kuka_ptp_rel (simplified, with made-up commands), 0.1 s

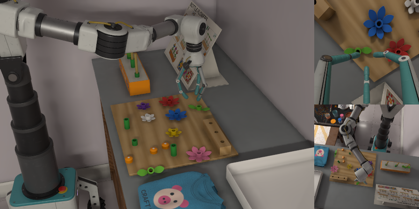R joints 76 20 -88 68 79 -82 -69, 692 -109 858, -1 0 -100, -46 89 1, 41, tips 0 -27 199, 24 14 199, -23 14 199. Torso joints 410. Base. Camera 401 -1555 1709, 8 85 -52, 99 -13 -5

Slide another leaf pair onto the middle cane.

PTP_REL {A1 -0.28, A2 -0.19, A3 0.02, A4 -1.36, A5 -0.02, A6 0.44, A7 -1.50}
GRIP(41.3)
